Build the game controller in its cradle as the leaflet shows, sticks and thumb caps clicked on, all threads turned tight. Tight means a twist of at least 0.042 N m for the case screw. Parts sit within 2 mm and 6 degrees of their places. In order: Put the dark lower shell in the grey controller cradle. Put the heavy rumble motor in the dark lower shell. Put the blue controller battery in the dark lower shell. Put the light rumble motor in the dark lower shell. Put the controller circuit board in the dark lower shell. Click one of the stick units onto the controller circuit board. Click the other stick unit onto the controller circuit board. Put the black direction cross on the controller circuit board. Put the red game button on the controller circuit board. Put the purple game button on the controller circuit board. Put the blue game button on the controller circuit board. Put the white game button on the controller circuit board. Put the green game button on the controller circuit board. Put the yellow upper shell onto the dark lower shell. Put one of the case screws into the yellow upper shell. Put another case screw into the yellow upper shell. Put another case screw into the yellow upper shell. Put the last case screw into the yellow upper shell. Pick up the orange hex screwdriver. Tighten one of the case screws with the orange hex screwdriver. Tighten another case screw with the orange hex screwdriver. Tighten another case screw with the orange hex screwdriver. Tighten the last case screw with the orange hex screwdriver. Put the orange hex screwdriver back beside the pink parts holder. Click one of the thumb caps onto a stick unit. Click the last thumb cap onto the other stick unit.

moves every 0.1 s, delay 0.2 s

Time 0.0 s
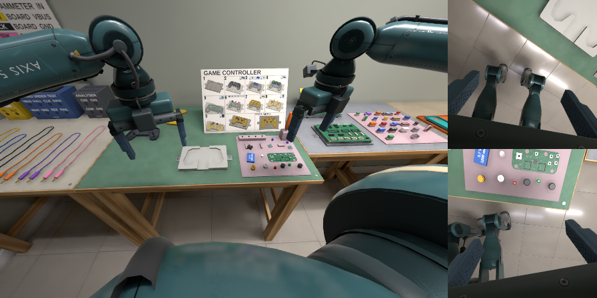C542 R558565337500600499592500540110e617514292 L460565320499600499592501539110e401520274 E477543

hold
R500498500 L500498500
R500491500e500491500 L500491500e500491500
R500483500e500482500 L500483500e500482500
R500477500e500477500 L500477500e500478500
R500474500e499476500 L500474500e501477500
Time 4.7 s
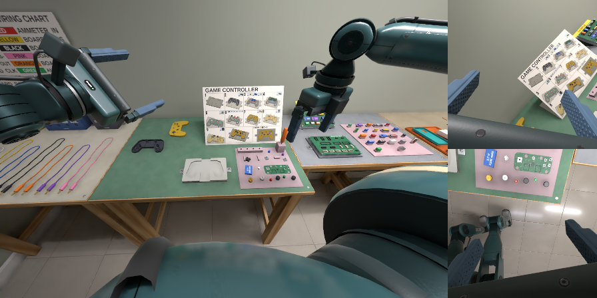C542 R558565337500600499592500540110e617514292 L449536342538520590567561458110e373535241 E477543

L469559461461473480500
L474553454463474484500
L478547450465475487500
L482540447468476490500
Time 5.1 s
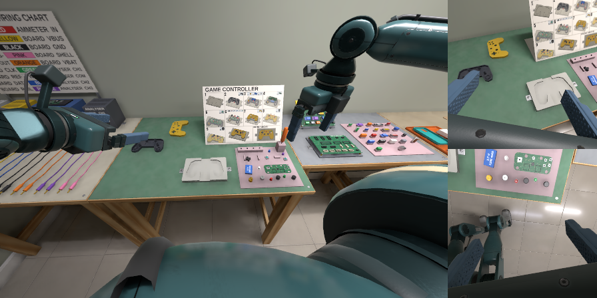C542 R558565337500600499592500540110e617514292 L436559329519558579594514468110e371537235 E477543

L485534446470479493500
L487527447472481496500
L489521450475483498500
L491515455478485499500e498503492
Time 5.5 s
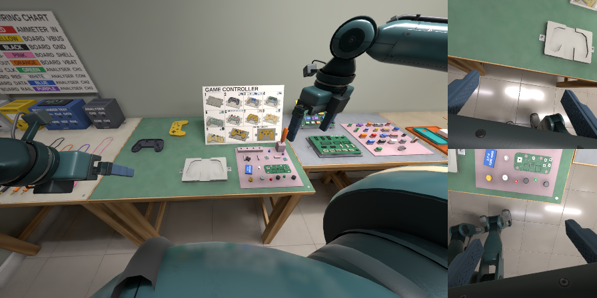C542 R558565337500600499592500540110e617514292 L428577306508588547599490503110e370537228 E477543

L493510459481488500500e499505494
L494507466485490501500
L495505472487492501500
L496502478490494501500
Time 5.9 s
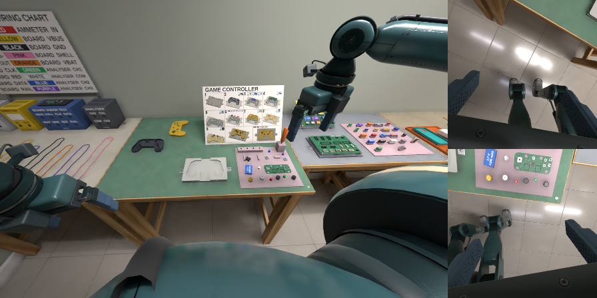C542 R558565337500600499592500540110e617514292 L424584285503599516595493529110e369539224 E477543

L498501486493496501500
L499501492496498501500
hold
hold
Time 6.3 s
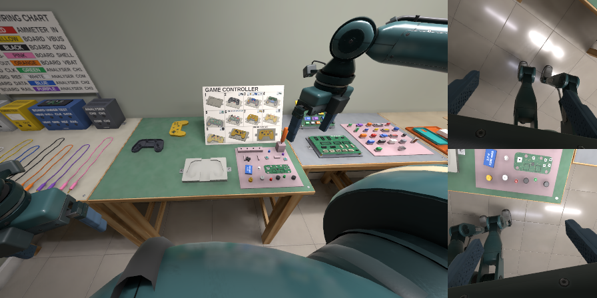C542 R558565337500600499592500540110e617514292 L423586275500600501592499539110e369539222 E477543

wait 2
R501500499
R502501499500501500500
R502502498500501501500e503503497
R503502497499501501500e504504496
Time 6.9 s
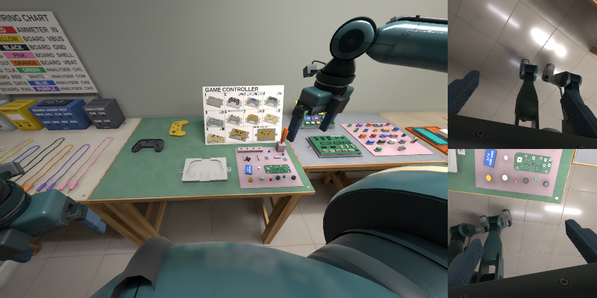C542 R558565337500600499592500540110e617515292 L422586275500600500592500540110e369539222 E477543

R504503496499502501500e504507496
R504505496499502502500e505510495
R503505495499502502500e506511495
R502506494499502502500
